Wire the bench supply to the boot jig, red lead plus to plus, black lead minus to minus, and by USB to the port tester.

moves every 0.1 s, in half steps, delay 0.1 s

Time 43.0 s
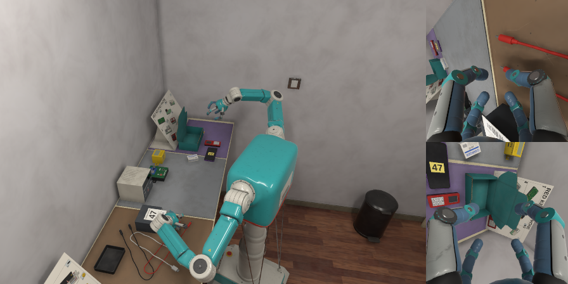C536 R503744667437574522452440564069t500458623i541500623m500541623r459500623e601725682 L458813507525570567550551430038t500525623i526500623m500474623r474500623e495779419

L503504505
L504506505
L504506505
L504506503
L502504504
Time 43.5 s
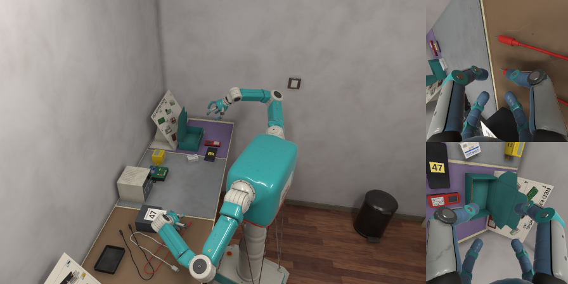C536 R503744667437574522452440564069t500458623i541500623m500541623r459500623e601725682 L459815509525569568550551430038t500525623i526500623m500474623r474500623e495781420

L502504504
L504506503
L503506501500498500500
L503504501
L501504502
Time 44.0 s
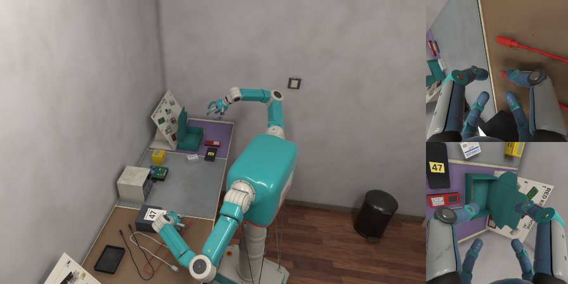C536 R503744667437574522452440564069t500458623i541500623m500541623r459500623e601725682 L460817510524570568550551430038t500525623i526500623m500474623r474500623e495782420

L501506502
L501506502
L503504501
L502504499
L502506499
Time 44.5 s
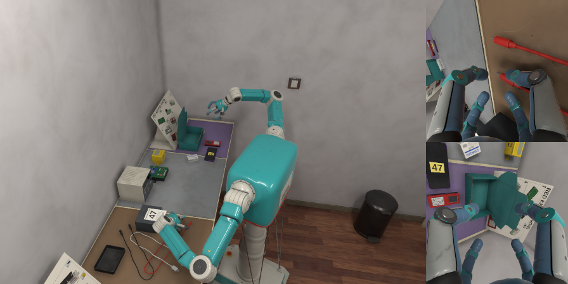C536 R503744667437574522452440564069t500458623i541500623m500541623r459500623e601725682 L460819510524569568550551430038t500525623i526500623m500474623r474500623e496783420

L500506500
L500506500
L500506500
L502508499
L501508497
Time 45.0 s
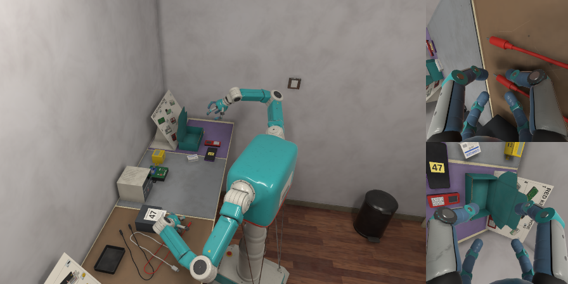C536 R503744667437574522452440564069t500458623i541500623m500541623r459500623e601725682 L460821510524569568550551430038t500525623i526500623m500474623r474500623e496784421

L499506498
L500496500
Lt500502501r499500501
hold
hold
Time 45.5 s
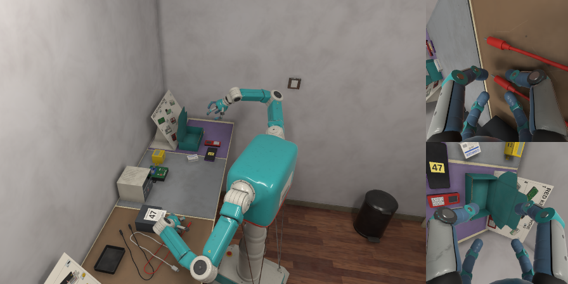C536 R503744667437574522452440564069t500458623i541500623m500541623r459500623e601725682 L460822510524570568550551430038t500525623i526500623m500474623r474500623e496784421

L502498499
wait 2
L500502500t500501500
L500506500t500496500i497500501m500503501r505500500
L500508500t500488500i489500500m500511500r512500500
L502508499m500512500r512500500
L502508499t500491500i488500500m500512500r510500500
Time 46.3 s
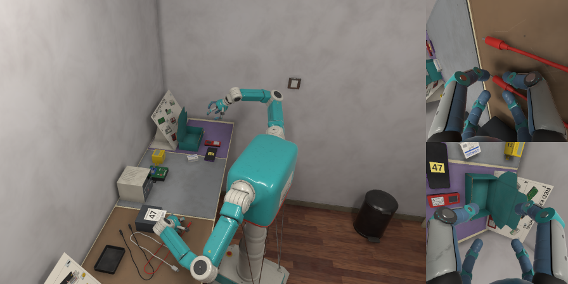C536 R503744667437574522452440564069t500458623i541500623m500541623r459500623e601725682 L460823510524570568550551430025t500518623i521500623m500479623r482500623e496785421

L502506499t500494496i489500494m500511494r511500494
L502508499t500487491i480500487m500519487r520500486
L500510500t500482487i476500481m500523481r527500479
L500508500i482500487m500518487r526500482
Li485500489m500515490r525500483
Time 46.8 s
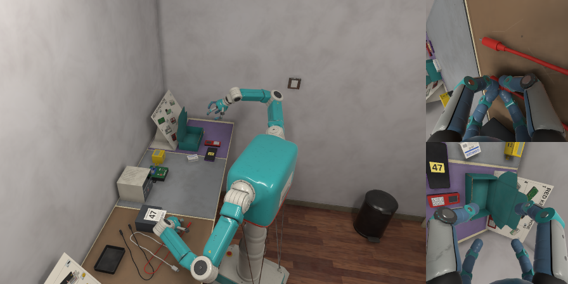C536 R503744667437574522452440564069t500458623i541500623m500541623r459500623e601725682 L460824510524569568550551430005t500513621i506500617m500495616r487500621e497785421

hold
hold
L500486500
L501464502500496500500
L498436510500484500500t500486492i488500492m500511493r522500486
L497420517500472500500t500492496i496500498m500503498r513500493
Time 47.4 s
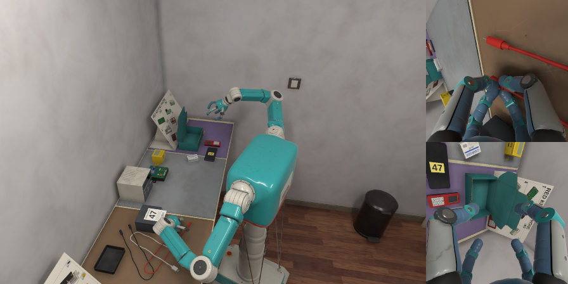C536 R503744667437574522452440564069t500458623i541500623m500541623r459500623e601725682 L459819511522570568552551431004t500513621i506500617m500495617r487500621e496782420

L490412531500460500500t500495498i499500500m500500501r509500496
L484412545500450500500t500494497r510500495
L478422557500444500500m500501499
L476436565502440499500m500502498e448488529
L472452571502438499500e433514554
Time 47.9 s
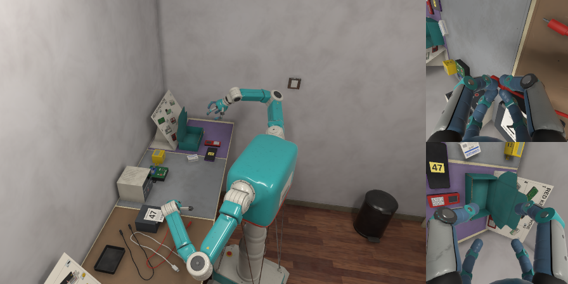C536 R503744667437574522452440564069t500458623i541500623m500541623r459500623e601725682 L455799520495570571573551455008t500514622i507500618m500493618r486500622e491774419

L466466574502440499500e422532582
L463478575502438499500t500491495i496500497m500504498r512501493e419546605
L461490576502438499500e426550628
L458502575500438500500t500489494i493500496m500507496r515501492
L455514577500438500500t500487493i491500494m500509494r517501490
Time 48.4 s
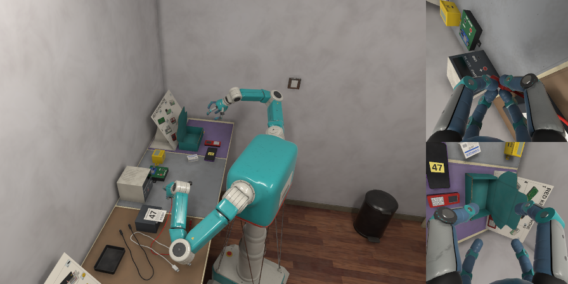C536 R503744667437574522452440564069t500458623i541500623m500541623r459500623e601725682 L445792540458570558586551502008t500514622i507500618m500493618r487500621e471783443

L453528573500438500500t500485491i488500492m500511492r520501487
L451542570500440500500t500484490i486500490m500513491r522501485
L453556560500444500500t500482488i484500488m500515489r525501483
L454566548500450500500r524501484
L460566532500462500500r524501484
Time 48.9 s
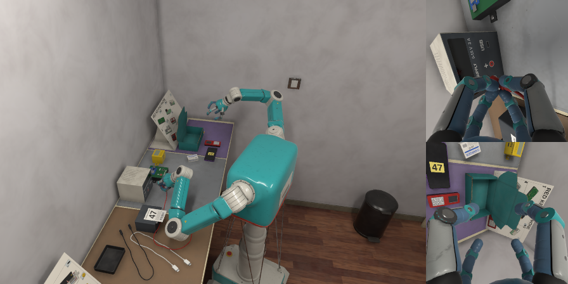C536 R503744668437574522452440564069t500458623i541500623m500541623r459500623e601725682 L432801559433570527572551547005t500513621i506500617m500495616r487500621e464792479

L468558517500474500500t500483489i485500489r524501484e512514534
L478546506500484500500r524501483
L486530502t500486492i488500492m500512493r521501487
L494516501t500492496i496500498m500504499r513502494
Lt500494498i499500500m500500501r509502496
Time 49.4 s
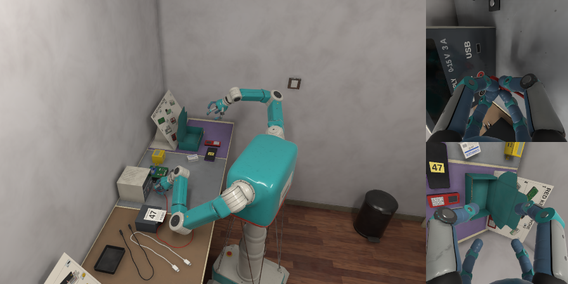C536 R503744667437574522452440564069t500458623i541500623m500541623r459500623e601725682 L424815564429570511560551562005t500513621i506500617m500495616r487500621e467796489

Lt500494497r510500495
Lm500501499r511500494
hold
hold
hold
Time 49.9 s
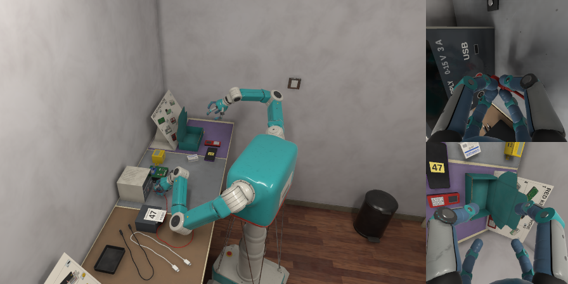C536 R503744667437574522452440564069t500458623i541500623m500541623r459500623e601725682 L424815564429570511560551561008t500514622i507500618m500493618r487500622e467796488

hold
hold
L498494496500498500500
L497490493500496500500
L495490494501494502500
L496490495
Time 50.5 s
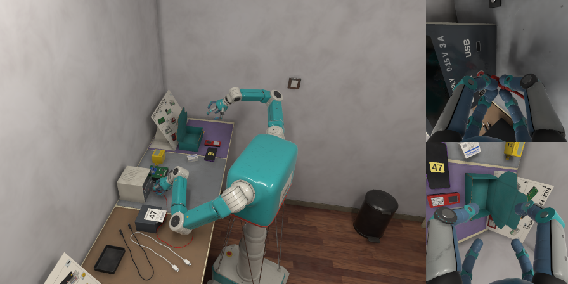C536 R503744668437574522452440564069t500458623i541500623m500541623r459500623e601725682 L423815564429570510559551563008t500514622i507500618m500493618r487500622e467796488

L496492497500498500500
L496494497
L496496500500498500500
L494498501
L494498501
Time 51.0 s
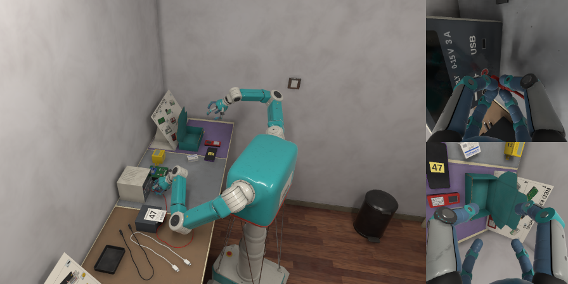C536 R503744667437574522452440564069t500458623i541500623m500541623r459500623e601725682 L421814563428569508557551564008t500514622i507500618m500493618r487500622e467796489

L494498501
L494496501
L496496500
L496498500
L494498501
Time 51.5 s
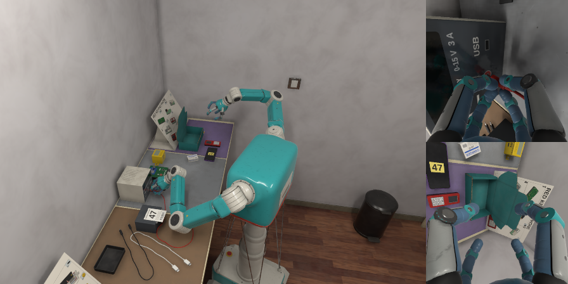C536 R503744668437574522452440564069t500458623i541500623m500541623r459500623e601725682 L419814564429569508557551564008t500514622i507500618m500493618r487500622e466795489

L494496501
L494496501i497500498m500503498
L494496501t500490495i494500496m500506497r515500492
Lt500488493i491500494m500509494r518500489
L502498499t500486492i488500492m500511493r521500487
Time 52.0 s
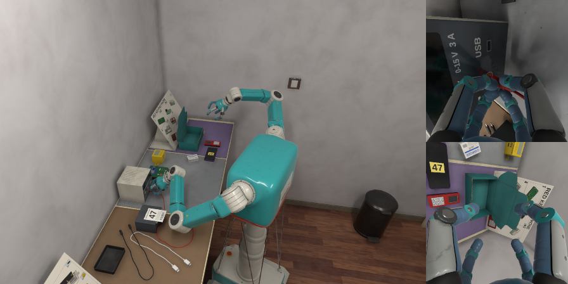C536 R503744667437574522452440564069t500458623i541500623m500541623r459500623e601725682 L418814564429570508557551564007t500514622i507500618m500494618r487500622e466795490

Lm500511493
hold
hold
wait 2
L497496499t500491495i495500497m500504498r514500492
L496496500t500493497i497500499m500501500r511500494
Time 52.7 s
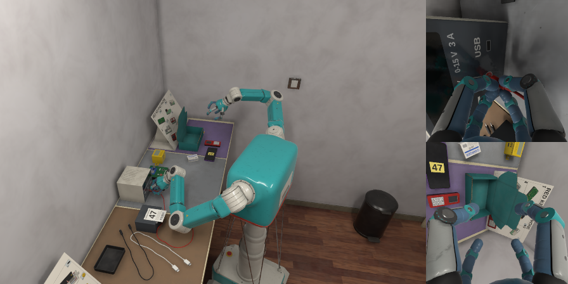C536 R503744667437574522452440564069t500458623i541500623m500541623r459500623e601725682 L419814564429569508557551564005t500513621i506500618m500495617r487500621e466795490

L494496501t500491495i495500497m500504498r514500492
L492498502t500489493i491500494m500508494r518500489
L489498501t500486492i488500492m500511492r521500487
L489496501t500484490i485500489m500514490r524500484
L489496501t500482488i483500487m500515488r526500481
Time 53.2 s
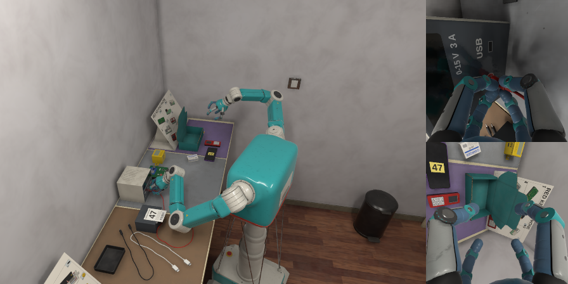C536 R503744667437574522452440564069t500458623i541500623m500541623r459500623e601725682 L417814564429570508557551564005t500513621i506500618m500495617r487500621e466795490

L487498502t500481488i482500486m500517487r528500479
L487498500t500482488
L485496501t500483489
L483496501
L480498501
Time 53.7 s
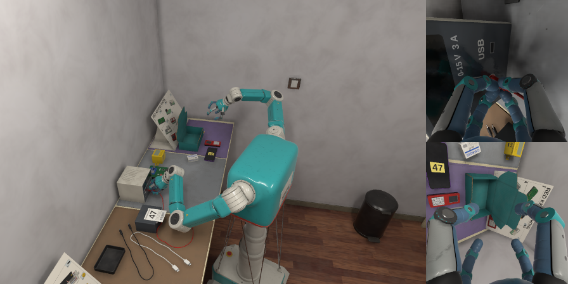C536 R504744667436574522452440564069t500458623i541500623m500541623r459500623e601725682 L417814564429570508558551564002t500511620i506500617m500495616r487500621e466794490

L480500501
L485498501
L480498501
L479498501
L477498502
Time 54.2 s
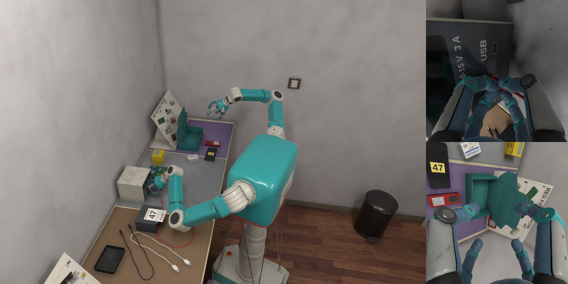C536 R504744667436574522452440564069t500458623i541500623m500541623r459500623e601725682 L415814565429570508558551564002t500511620i506500617m500495616r487500621e465794491

L475498503
L497500499501500502500
hold
hold
hold
